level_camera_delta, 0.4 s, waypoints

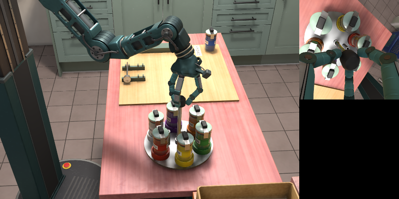R 90 757 962, -15 94 -32, -98 -19 -8, 37, tips 0 -25 151, 24 14 153, -24 14 152. Base. Camera 962, -1 61 79, 100 2 0

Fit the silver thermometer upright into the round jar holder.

R500460500500500500517t500491501i507504500m493504500 B500500500
